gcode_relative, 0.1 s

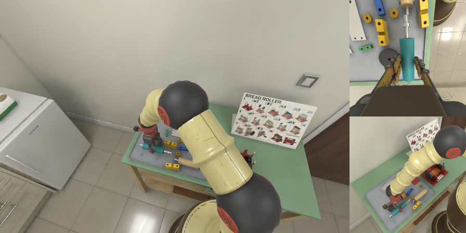R 506 289 103, 0 0 -100, -95 33 0, 38. Base. Camera 53 193 973, 61 -4 -79, -6 -100 0

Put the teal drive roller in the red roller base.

G91 G1 X-3.8 Y-21.2 Z11.8 A0.0 B0.0 C0.0 S29.3
